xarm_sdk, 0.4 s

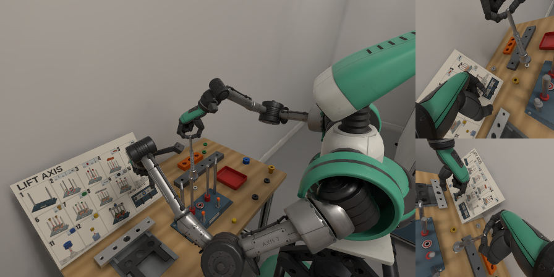R 567 22 1034, 0 -1 -100, 90 43 0, 0, tips 17 36 106, 19 55 108, 6 45 63, -10 43 56, -22 41 51. L 605 218 962, 0 0 -100, -71 70 0, 19, tips 15 -23 124, 15 -70 125, 6 -43 74, -10 -40 66, -22 -39 60. Base. Camera 160 678 1498, 39 -77 -51, -89 -46 1
right.set_servo_cartesian([567.1, 21.6, 1034.0, -179.8, 0.8, 115.4])
right.set_gripper_position(0)
right.move_thumb(17.5, 35.7, 106.4)
right.move_index(19.1, 55.2, 108.4)
right.move_middle(6.5, 45.3, 62.5)
right.move_ring(-10.0, 43.1, 55.8)
right.move_little(-21.7, 41.1, 50.9)
left.set_servo_cartesian([605.3, 217.7, 962.1, 179.9, -0.3, -134.7])
left.set_gripper_position(164)
left.move_thumb(14.9, -23.4, 123.9)
left.move_index(15.2, -70.4, 125.0)
left.move_middle(6.1, -43.3, 74.0)
left.move_ring(-9.7, -40.3, 66.3)
left.move_little(-21.6, -38.8, 59.7)
base.move(0.0, 0.0, 0.0)

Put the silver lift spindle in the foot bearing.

right.set_servo_cartesian([516.9, 73.6, 1034.8, -179.7, 0.7, 115.4])
right.set_gripper_position(1)
right.move_thumb(18.9, 48.8, 98.7)
right.move_index(21.4, 42.0, 99.4)
right.move_middle(6.5, 45.4, 62.4)
right.move_ring(-10.1, 43.4, 55.7)
right.move_little(-21.3, 41.1, 50.9)
left.set_servo_cartesian([605.1, 217.7, 962.0, 180.0, -0.3, -134.7])
left.set_gripper_position(162)
left.move_thumb(15.0, -23.7, 123.9)
left.move_index(15.1, -70.1, 124.9)
left.move_middle(5.7, -43.7, 73.6)
left.move_ring(-9.8, -40.3, 66.4)
left.move_little(-21.4, -38.8, 59.8)
base.move(-0.1, 0.0, 0.0)
